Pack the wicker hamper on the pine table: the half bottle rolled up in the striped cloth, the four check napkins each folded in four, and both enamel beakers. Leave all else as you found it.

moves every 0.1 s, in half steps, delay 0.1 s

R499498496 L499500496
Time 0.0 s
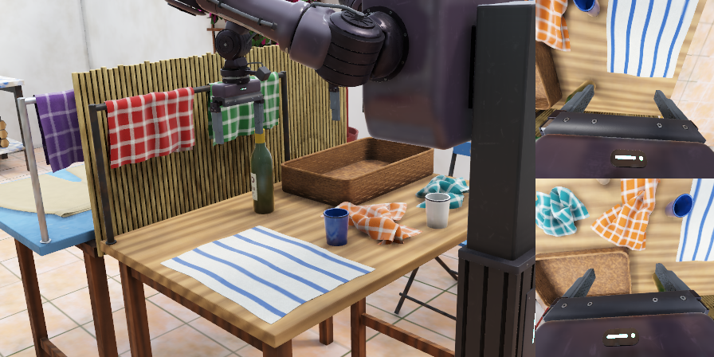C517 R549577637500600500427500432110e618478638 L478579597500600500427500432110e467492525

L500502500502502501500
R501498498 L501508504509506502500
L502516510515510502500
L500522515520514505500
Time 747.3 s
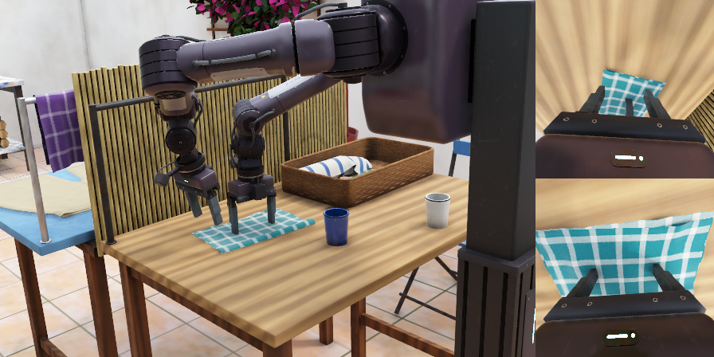C517 R482642613500600500584500555100e549537609 L457624585518597516432500573070e457525507

R513504503500524500500
R513504503500526500500
R513504503500526500500
R513504503498528500500
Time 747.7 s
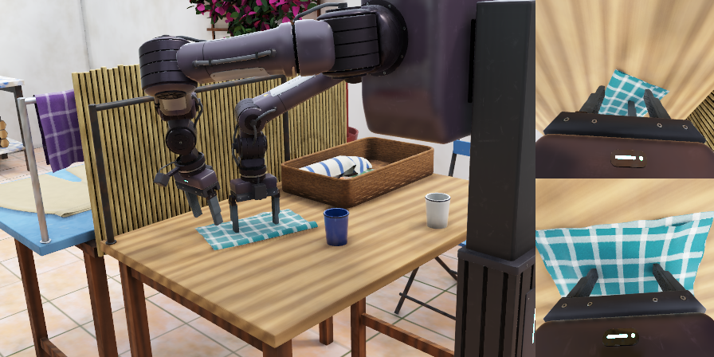C517 R484642614500600500592500539100e550538611 L457624585518597516432500573070e457525507

R513504503500530500500
R513506503500530500500
R513506503498530500500
R516506504500532500500
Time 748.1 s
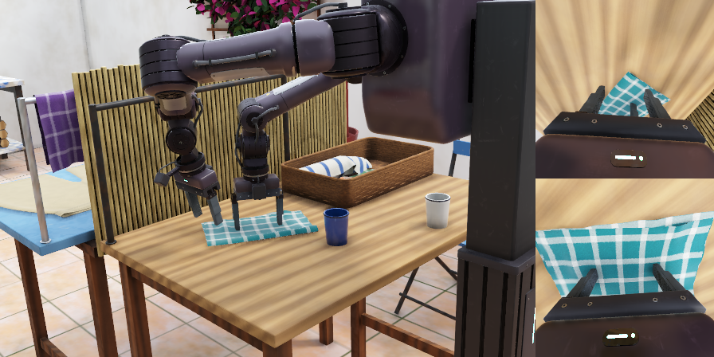C517 R486642615500600500598500519100e552539614 L457624586518597516432500573070e457525507

R515504502500532500500 L502500500
R516504504500532500500
R514506505500532500500
R514506505500532500500
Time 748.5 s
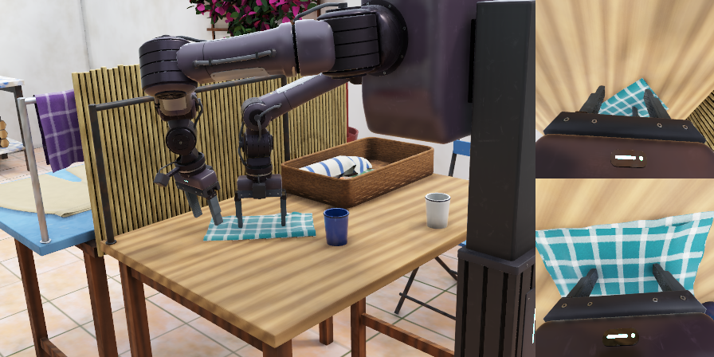C517 R488642616500600500600500495100e554540617 L457624586518597516432500573070e457525507

R515504502500532500500
R515504502498532500500
R514506505500532500500
R511506503500530500500
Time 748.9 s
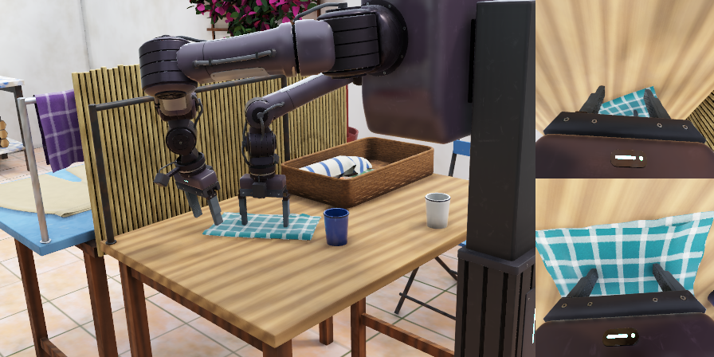C517 R490642617500600500596500471100e557541620 L457624585518597516432500573070e457525507

R513504503500530500500
R513504503500530500500
R513506503500528500500
R511506503500526500500
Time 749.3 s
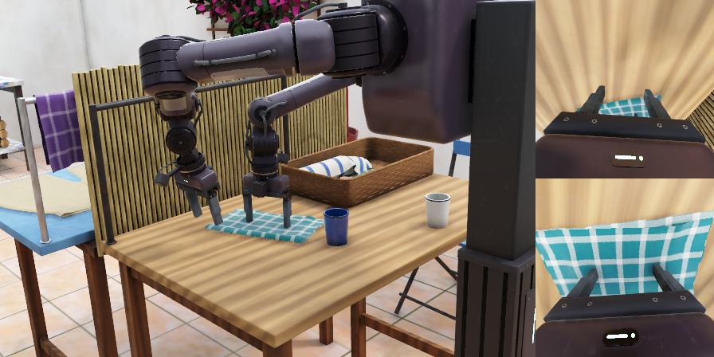C517 R492642618500600500587500451100e559543622 L457624586518597516432500573070e457525507

R511506503500524500500
R511506501500522500500
R511506501500522500500
R511504501500520500500
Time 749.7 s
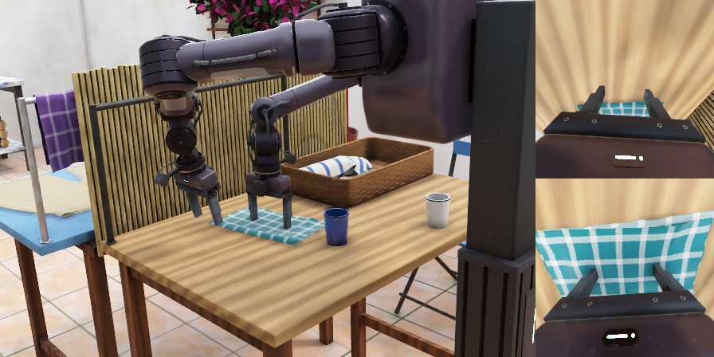C517 R493642619500600500577500436100e561544623 L457624586518597516432500573070e457525507

R509504502500518500500
R506506500
R506506499500504500500
hold
